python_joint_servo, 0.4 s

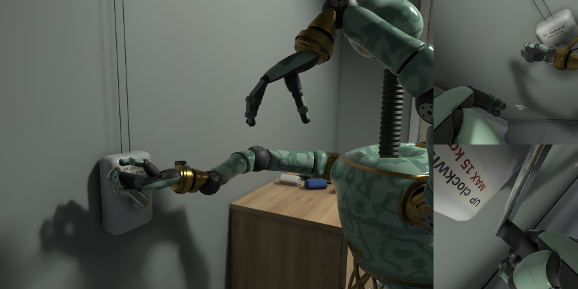R joints 100 13 74 62 -29 35 137, 653 -21 1246, 59 16 79, 72 36 -60, 6, tips 19 54 94, 19 72 87, 3 73 94. L joints 156 20 79 60 113 103 -140, 387 124 1327, 0 0 -100, -100 0 0, 81, tips 13 10 103, 18 -89 104, 3 -89 105. Torso joints 724. Camera 597 643 1367, -19 -97 -15, -98 19 0
right.servo_j([1.743, 0.230, 1.295, 1.083, -0.501, 0.613, 2.390])
right.gripper.move(0.006)
right.move_thumb(0.019, 0.054, 0.094)
right.move_index(0.019, 0.072, 0.087)
right.move_middle(0.003, 0.073, 0.094)
left.servo_j([2.720, 0.349, 1.385, 1.053, 1.973, 1.792, -2.441])
left.gripper.move(0.081)
left.move_thumb(0.013, 0.010, 0.103)
left.move_index(0.018, -0.089, 0.104)
left.move_middle(0.003, -0.089, 0.105)
torso.move(0.724)

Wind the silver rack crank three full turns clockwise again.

right.servo_j([1.785, 0.350, 1.315, 1.260, -0.508, 0.688, 2.372])
right.gripper.move(0.003)
right.move_index(0.019, 0.068, 0.088)
right.move_middle(0.004, 0.070, 0.094)
left.servo_j([2.735, 0.354, 1.390, 1.075, 1.979, 1.799, -2.423])
